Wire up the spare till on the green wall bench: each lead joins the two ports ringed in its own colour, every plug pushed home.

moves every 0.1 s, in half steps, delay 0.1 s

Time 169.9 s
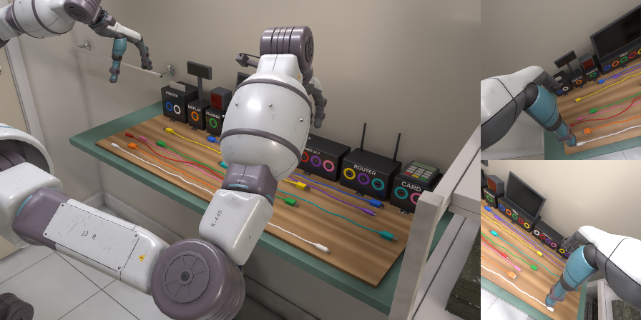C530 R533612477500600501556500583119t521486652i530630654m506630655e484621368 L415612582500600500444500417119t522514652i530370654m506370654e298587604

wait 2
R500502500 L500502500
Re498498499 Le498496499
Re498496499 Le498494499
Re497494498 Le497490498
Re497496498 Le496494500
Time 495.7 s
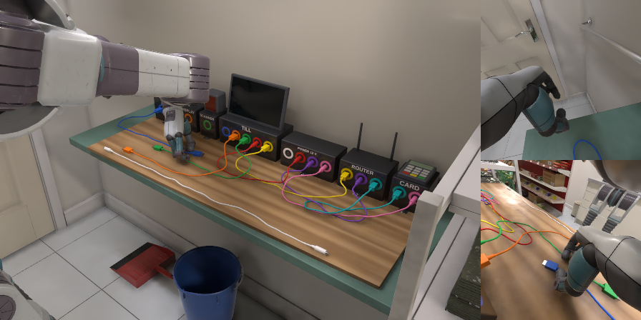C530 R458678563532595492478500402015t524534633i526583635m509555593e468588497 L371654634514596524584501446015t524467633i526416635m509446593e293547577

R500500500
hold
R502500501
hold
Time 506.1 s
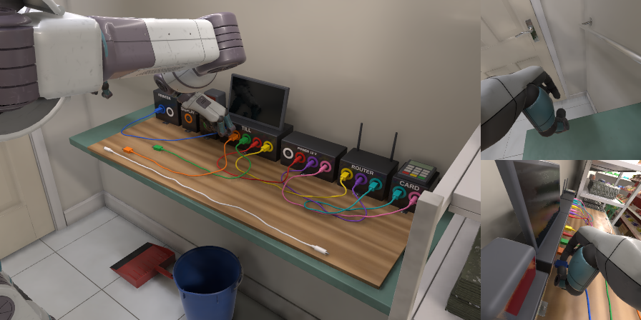C530 R484666579524594524575497434004t524540633i527573635m509556578e487567492 L371654633514596524584501446015t524467633i526416635m509446593e293547577

R500508500
R500508500
hold
hold
hold
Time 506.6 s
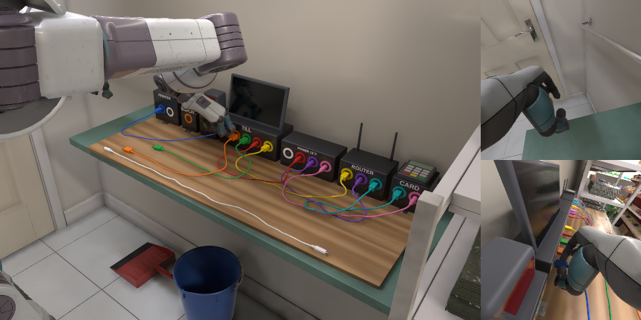C530 R484666579524594524576497435004t524540633i527573635m509556578e488566492 L371654633514596524584501446015t524467633i526416635m509446593e293547577

R502510504496500495500
R504514505493500489500
R506514506494500491500
R507512507
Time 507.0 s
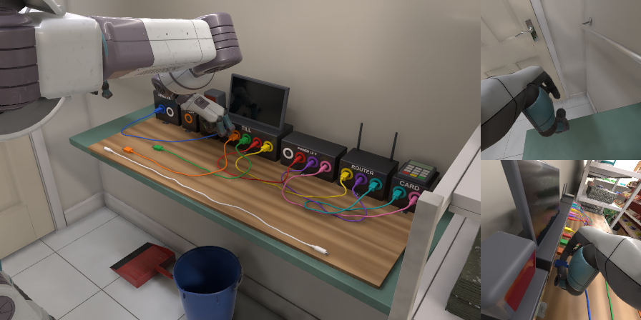C530 R484667579529593520575490435004t524540633i527573635m509556578e484568494 L371654633514596524584501446015t524467633i526416635m509446593e293547577

R510510511
R513510513
R514510516
R514510516e495518497
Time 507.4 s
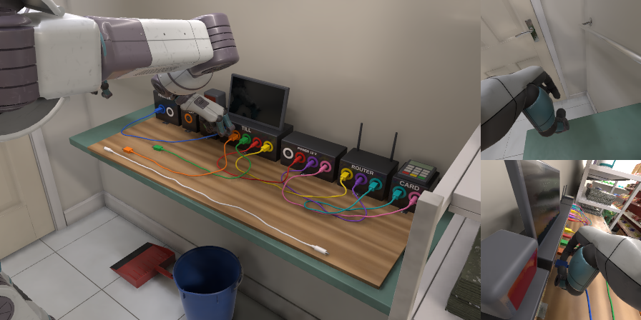C530 R484667579529593520575490435004t523540633i527573635m509556578e483568494 L371654633514596524584501446015t524467633i526416635m509446593e293547577

Re498518496
hold
R503512502
R500512500
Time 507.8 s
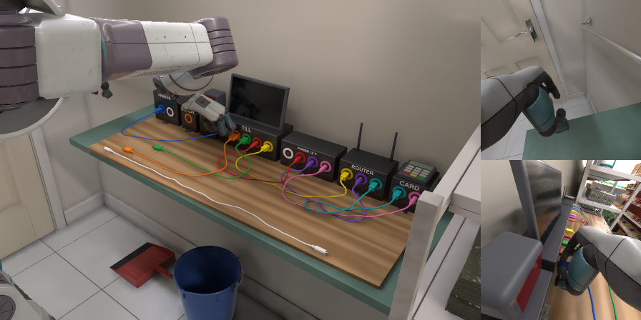C530 R485667580530593520575490434004t523540633i527573635m509556578e483569494 L371654633514596524584501446015t524467633i526416635m509446593e293547577

R500512500
hold
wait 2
R500508500t502513494i502487493
R500506500t499500500i500499500
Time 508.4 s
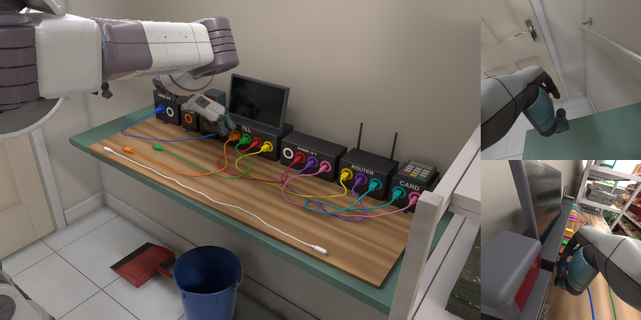C530 R485667580530593520575490435004t524540633i527573635m509556578e483569494 L371654633514596524584501446015t524467633i526416635m509446593e293547577

R500504500500500500500t500499500i500501500
R497504501t500499500
R497502501497500498500t500499500i500501500e495510501
R495502497496500495500i500501500e493518500
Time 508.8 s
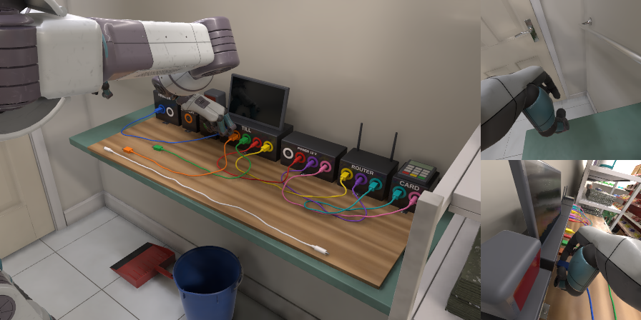C530 R485667580530593519575489435007t524538633i527575636m509556578e483570494 L371654634514596524584501446015t524467633i526416635m509446593e293547577

R490502489494500491500t500495500i499504500m500500501e488528500
R484502481491500488500t500494500i499507499m500499506e485534498
R480506476489500487500t501496499m500500507e484536500
R480510479491500488500t501500500i500503500m500500507e486530501
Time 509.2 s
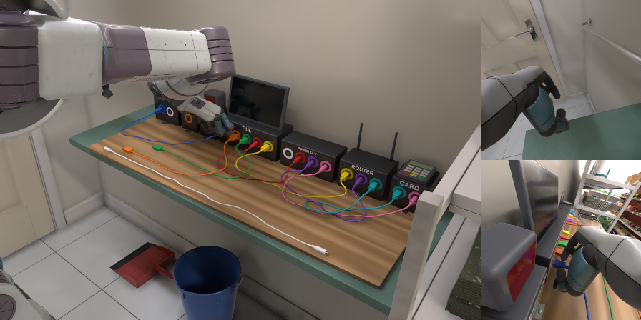C530 R483667576537592514574480436015t524533633i526581635m509555583e481575493 L371654634514596524584501446015t524467633i526416635m509446593e293546577

R488508488t501502500m500500507e492518502
R497502498t500502500i500499500m500499506
Rm500499506
hold
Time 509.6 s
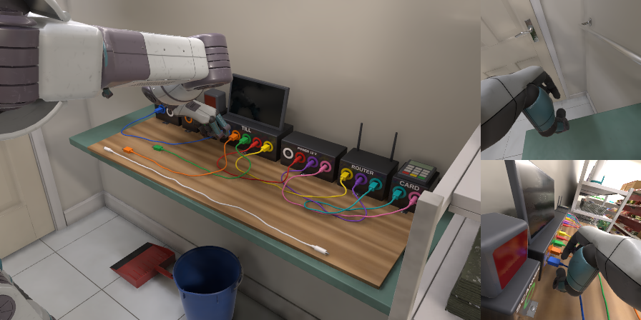C530 R481668575540591512573476436012t524535633i526581635m509555591e480578494 L371654634514596524584501446015t524467633i526416635m509446593e293547577

hold
hold
R498502499
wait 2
R501502498
hold
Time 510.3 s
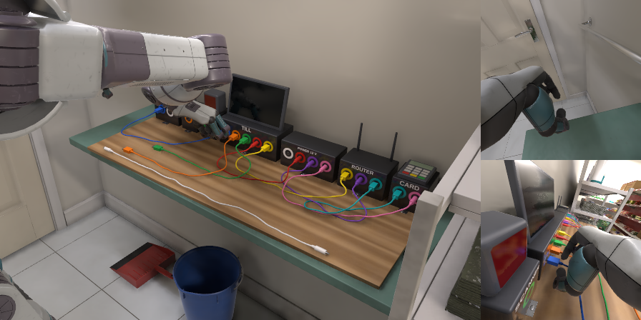C530 R481668575540591512573476436012t524535633i526581635m509554593e480578494 L371654634514596524584501446015t524467633i526416635m509446593e293547577

hold
R499500502498500496500t500502500i500497500
R499498502495500492500t500504500i500495500e484514504
R497500501494500494500
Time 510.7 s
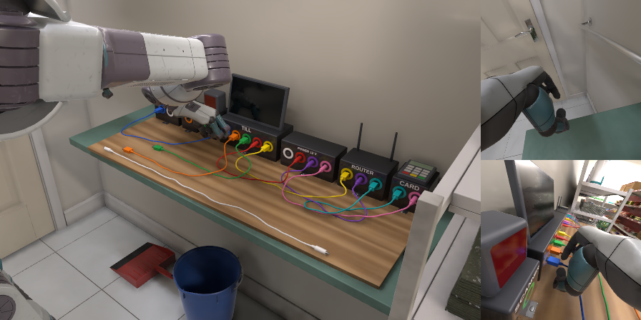C530 R481668575542590510573473437009t524537633i526578635m509554593e478579494 L371654634514596524584501446015t524467633i526416635m509446593e293547577

Rt500503500i501495500
Rt500502500i501495500
hold
Rt500503500i500495500e504508498
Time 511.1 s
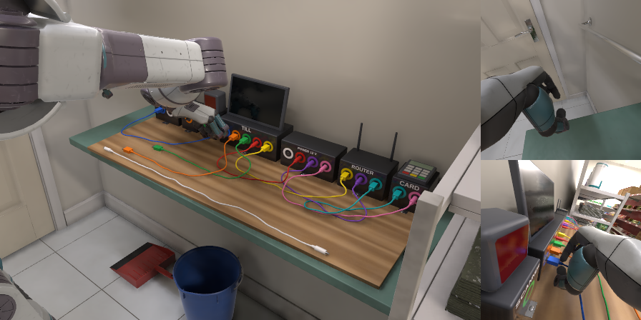C530 R481668574543590509572472437003t524540633i527573635m509554593e478580494 L371654634514596524584501446015t524467633i526416635m509446593e293547577

R501502498t500503500i500495500
Rt500504500e505518491
R504502500t500504500i501495500
R509504505t500499500i501495500e497520493
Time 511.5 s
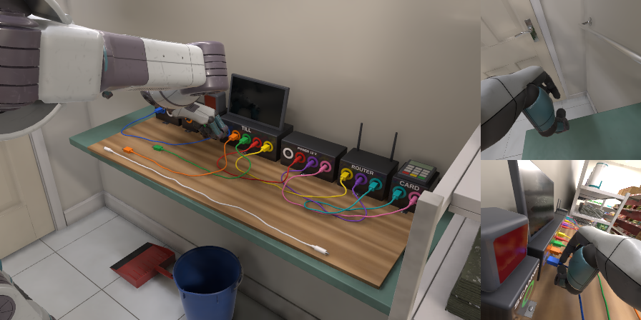C530 R481668574543590509572472437000t524543633i527569636m509554593e478582493 L371654634514596524584501446015t524467633i526416635m509446593e293547577

R513502513t501507497i502492496m500500498e493520496
R516502519t502516492i503484490m500499496e489518498
R518500525t504524487i505479485e487512502
R514504523t504521489m500500496e487512502
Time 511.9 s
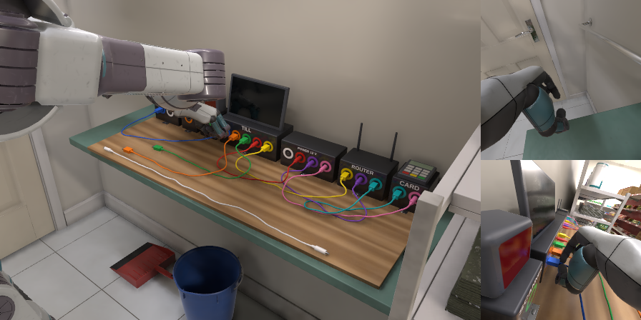C530 R483668575543590509572472436000t522546632i528569636m509554590e477586492 L371654633514596524584501446015t524467633i526416635m509446593e293547577

R513502524m500500496e489510503
Rm500500496
R514500520m500500496
R507500511i505479487m500500496
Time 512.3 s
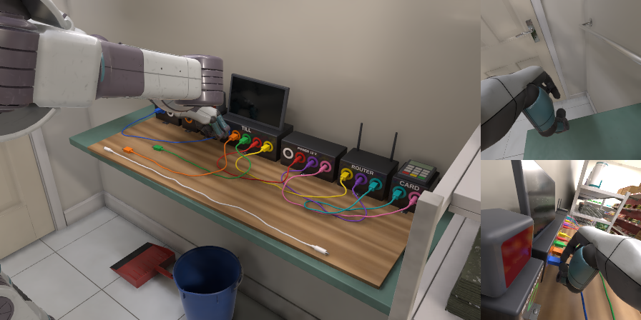C530 R483669576543590509572472436000t523548631i527568635m509554585e477588491 L371653633515596525584501446015t524467633i526416635m509446593e292547577

R499500502
R497500501m500500496
hold
hold
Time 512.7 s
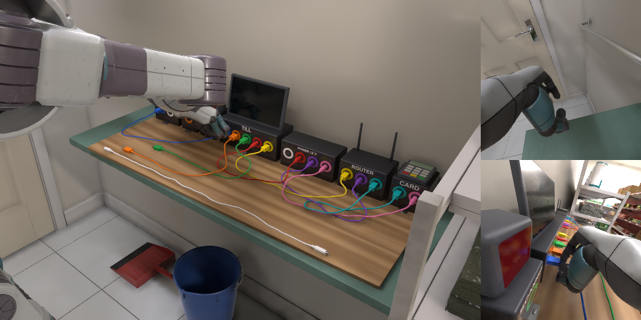C530 R483669575543590509572472436000t524548631i527567635m509554580e478588491 L371654634514596524584501446015t524467633i526416635m509446593e293547577

Rt504518490i505479487m500502498
hold
R497500501t503511494i503487491m500501502
R496500500t501497499i500502497m500500507
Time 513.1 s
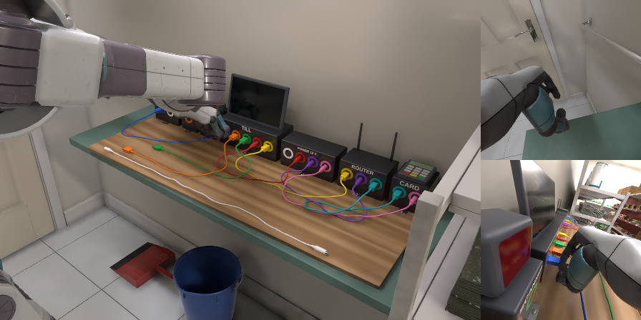C530 R483669575543590509572472436000t524548632i527567635m509556579e478588491 L371654634514596524584501446015t524467633i526416635m509446593e293547577

Rt500488502i498513500m500497511
R495500497t500486502i498515500m499499510
Ri498515501m499500507
R499498497t500495500i499505500m500501504
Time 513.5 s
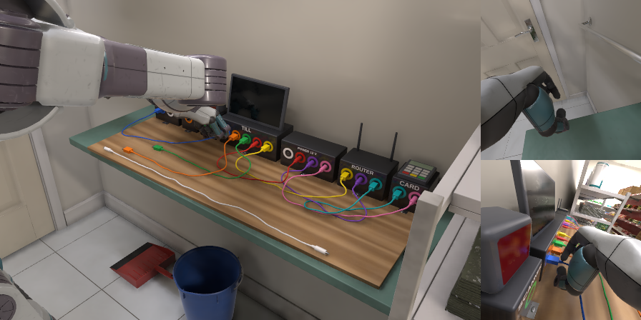C530 R482669575543590509572472437013t524535633i526582635m508554591e478588491 L371654634514596524584501446015t524467633i526416635m509446593e293547577

R499496497t500499500
R499492497500498500500i500498500m500500501e508484502
R496482495502492501500t500501500e522464502
R495470490502484501500e539442498
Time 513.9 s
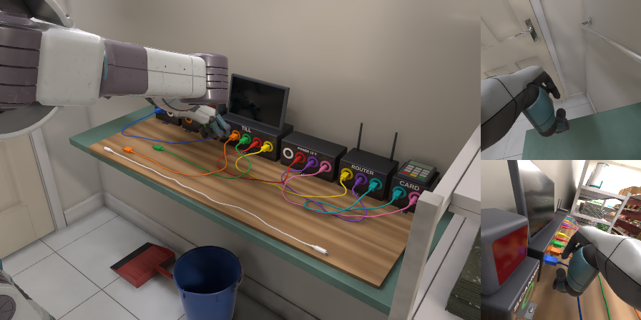C530 R482667574543590510574472438014t524534633i526582635m508554593e480585491 L371654634514596524584501446015t524467633i526416635m509446593e293547577

R490466482502474504500e552424492
R486468473501466505500e557412488
R481476470500462507500e556424478
R478484470500460507500
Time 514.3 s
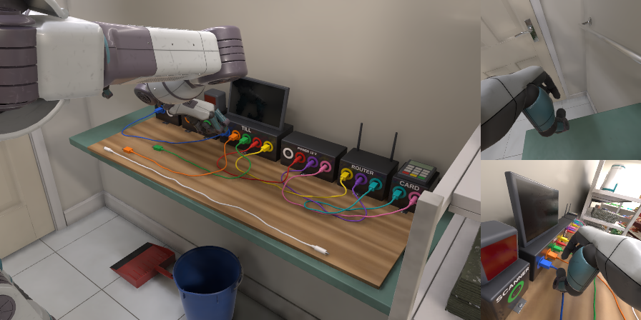C530 R479661570537590521586475456013t524535633i526582635m508554593e491569488 L371654634514596524584501446015t524467633i526416635m509446593e293547577

R476488478500460507500
R473488486500460507500
R469490493499460506500
R468494495499460506500e533484473
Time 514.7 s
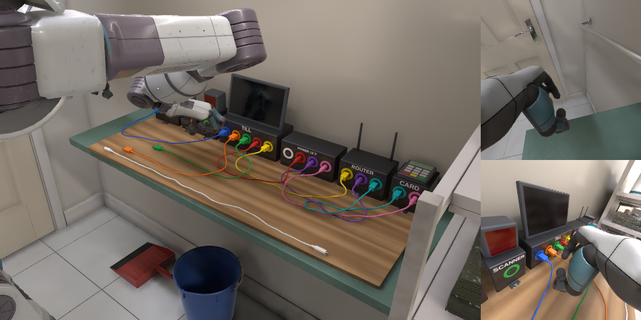C530 R473659567526592530596479482013t524535633i526582635m508554593e499561483 L371654634514596524584501446015t524467633i526416635m509446593e293547577

R468496499500460507500e532490470
R469500500499460509500
R469498505500460507500
R469500505499460506500
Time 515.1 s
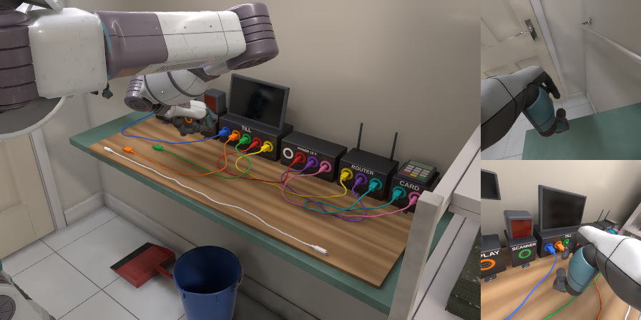C530 R465658567512593535598483510013t524535633i526582635m508554593e504558478 L371654634514596524584501446015t524467633i526416635m509446593e293547577

R467502504499460506500
R469500505498460508500
R470500507498460508500
R470498507498460508500
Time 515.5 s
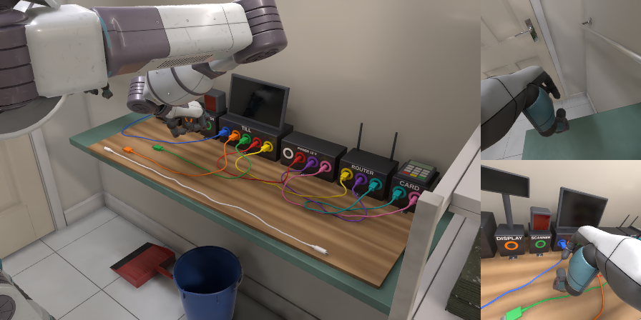C530 R458658568499594535592487538013t524535633i526582635m508554593e508554475 L371654634514596524584501446015t524467633i526416635m509446593e293547577

R471500506497460505500
R470500507497460505500
R469500509496460507500
R470502507496460507500
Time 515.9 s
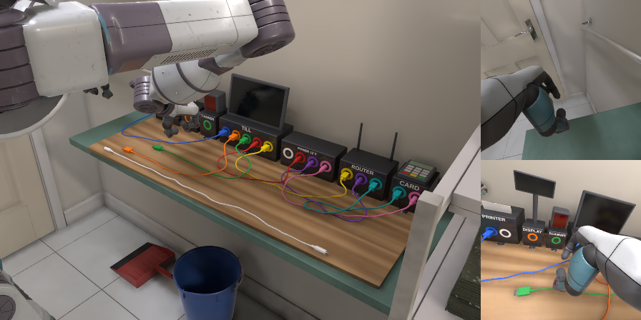C530 R451659570486594531578491562013t524535633i526582635m508554593e511550472 L371654634514596524584501446015t524467633i526416635m509446593e293547577

R470504507496460507500
R471506508497460505500
R473510509495460504500e510504487
R474518508495460504500e515530479
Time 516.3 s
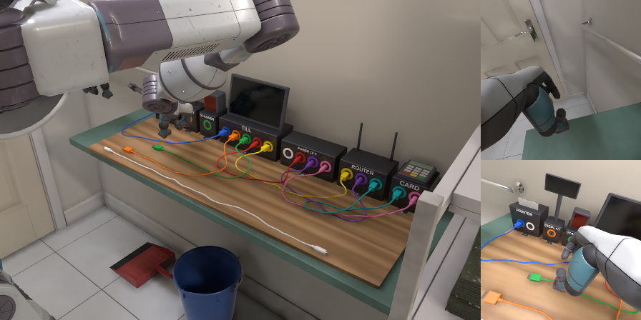C530 R444660571476595522557495582013t524535633i526582635m508554593e512547470 L371654634514596524584501446015t524467633i526416635m509446593e293547577

R482528506492460505500e518548471
R494530506495462504500e517546473
R500520504498476503500e510528480
Re505514491
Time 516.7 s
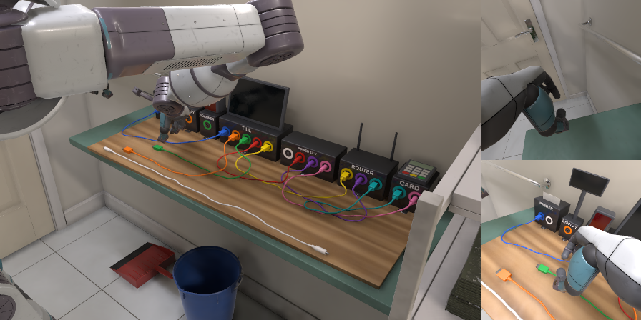C530 R441665571470595512536500593013t524535633i526582635m508554593e515555466 L371654634514596524584501446015t524467633i526416635m509446593e293547577

hold
R502500501500500500500
hold
hold
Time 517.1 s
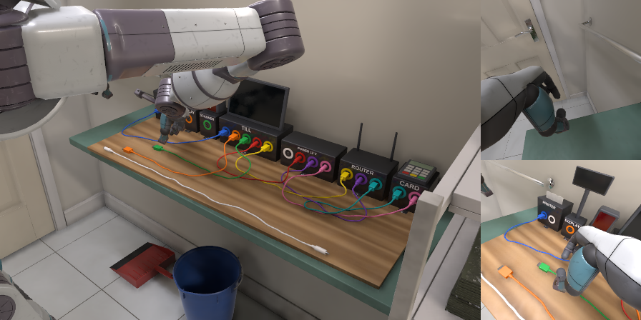C530 R441665571470595512535500594013t524535633i526582635m508554593e515555466 L371654634514596524584501446015t524467633i526416635m509446593e293547577

hold
hold
R484512504500510500500
R466524510500520500500
R452540513500528500500
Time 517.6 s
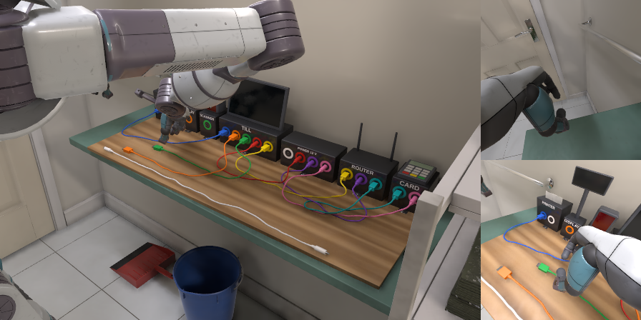C530 R440666572470594513539500592013t524535633i526582635m508554593e513559467 L371654634514596524584501446015t524467633i526416635m509446593e293547577

R456544515501530498500
R467546512501524498500
R481544507501516498500
R493536503
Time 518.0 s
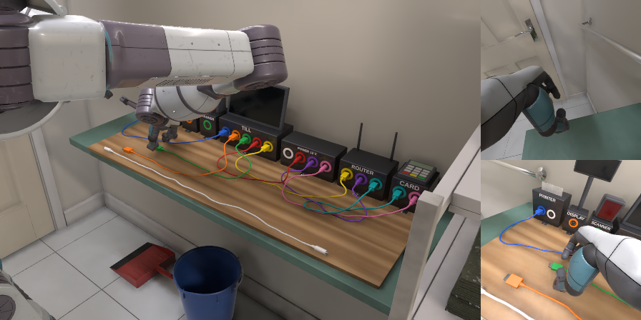C530 R432675575473595518555500584013t524535633i526582635m508554593e506572472 L371654634514596524584501446015t524467633i526416635m509446593e293547577

R496528500
R500516500
Rt500499501
Rt500503500i500496499m500500498
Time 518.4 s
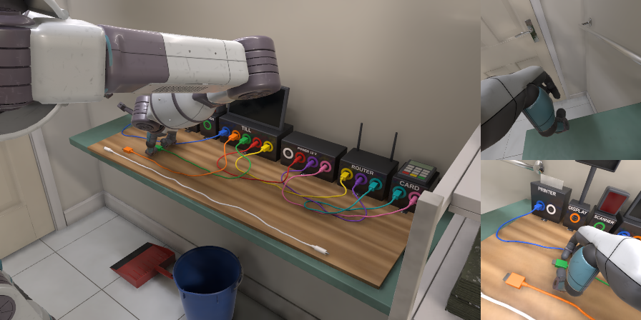C530 R432678575474595519556499583013t524535632i526582635m508554593e505574472 L371654633514596524584501446015t524467633i526416635m509446593e293547577

Rt500506499i501493498m500499496
Rt501511497i502489496
Rt502518494i503485493m500500496
Rt502520493i503485493m500500496
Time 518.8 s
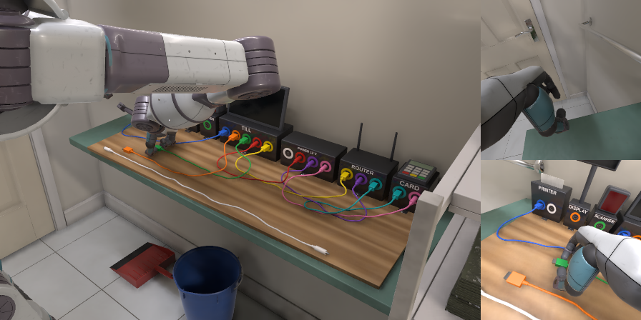C530 R431679574473595518556500583005t525539630i527575632m508553589e505575472 L371654633514596524584501446015t524467633i526416635m509446593e293547577

Ri503486493m500500496
Rt502518494i503485493m500500496
Rt501518493i502483492m500500496
Rt501519492m500500496
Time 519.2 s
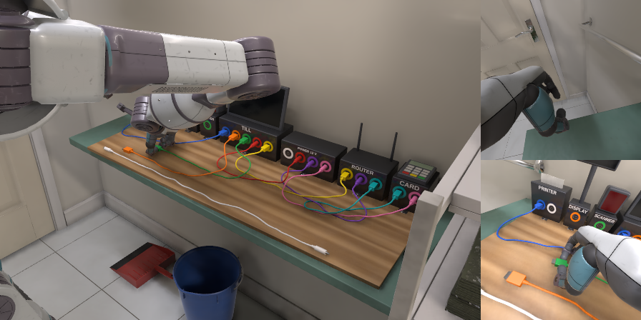C530 R431679574473595519556500583003t525541631i529575633m508554584e505575472 L371654633514596524584501446015t524467633i526416635m509446593e293547577

Rt502519492i502482491m500500496
hold
Rt502520491i502481490m500501498
R502506504500502500500
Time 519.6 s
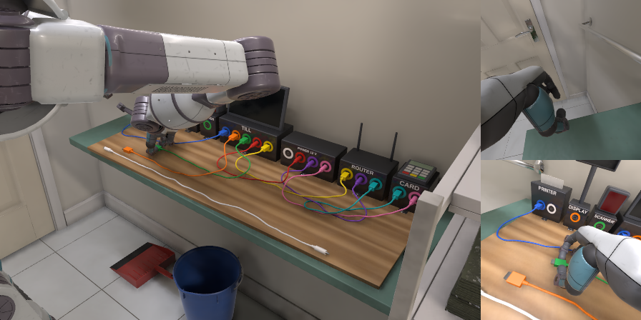C530 R431679575473595519556499583002t524541632i538572634m508554580e505574472 L371654633514596524584501446015t524467633i526416635m509446593e293547577

R503492502500508500500t504521491m500502499
R503476502500516500500
R502464501502526501500t504520491e495492509
R499460497500534500500t504515493i498485491m500500499
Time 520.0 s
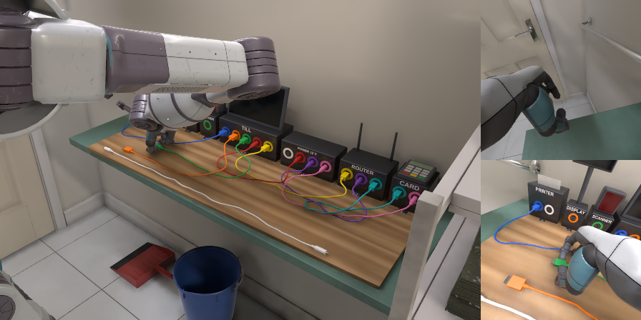C530 R432676575475595520563500578002t524542632i532574635m508556578e505574473 L371654634514596524584501446015t524467633i526416635m509446593e293547577

R495464497501538498500t504513494i498487492
R497464498501540498500t504515493i499485491
R498466499500540500500t504518491i503484490
R503466499498540499500t503520489i503482489m500500501
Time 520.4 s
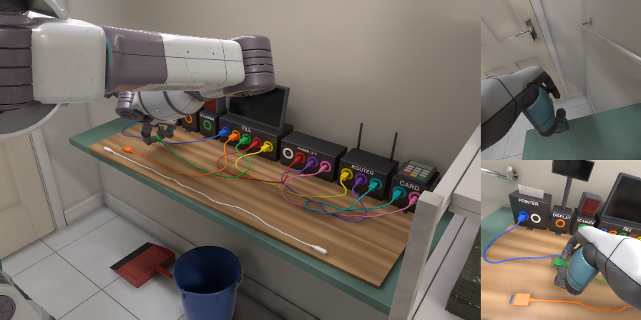C530 R432668575481594528581499558003t525541633i527574635m508556578e502575476 L371654634514596524584501446015t524467633i526416635m509446593e293547577

R507468500498538499500t503521489i503481489
R512472500498538499500i499481488
R521476501498540499500t505520489
R525484501498540499500
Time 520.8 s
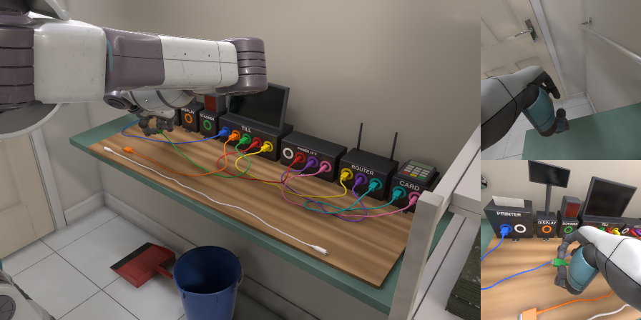C530 R434661575489594531594500534003t524542633i530574635m508556579e498576479 L371654634514596524584501446015t524467633i526416635m509446593e293547577

R528492503501540498500
R531498503501540498500
R532502501498538499500i504482489
R531504503498538499500
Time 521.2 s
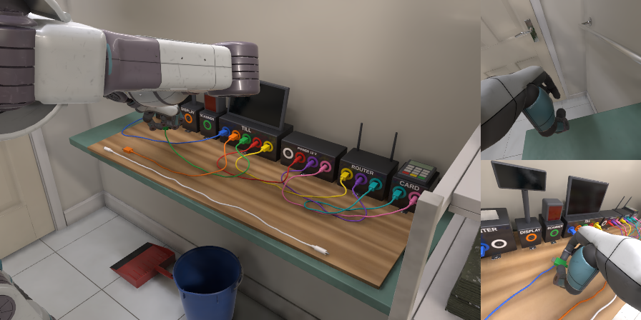C530 R441660575498594533600500507003t526542633i527574635m508556579e495579481 L371654634514596524584501446015t524467633i526416635m509446593e293547577

R531504503498540499500e478496521
R531506503501540498500e475486525
R534504506501538498500e477488523
R531508507498538499500e475492522
